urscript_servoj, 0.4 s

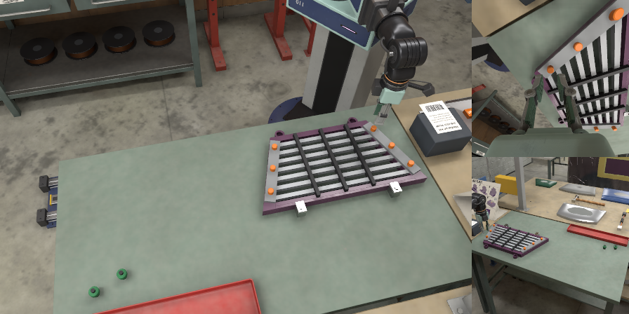R joints -52 91 19 19 0 -91 -74, 354 397 99, 0 0 -100, 80 59 0, 26. Torso joints 680. Base. Camera 1166 628 965, -40 -40 -82, -70 71 -1
servoj([-0.9161, 1.5846, 0.019, 0.019, 0.0022, -1.5805, -1.2909])
rq_move(186)
set_torso([0.680])
set_base([0.000, 0.000, 0.0000])

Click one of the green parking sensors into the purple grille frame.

servoj([-0.9161, 1.6153, 0.020, 0.020, 0.0024, -1.6123, -1.2909])
set_base([0.000, 0.000, 0.0001])
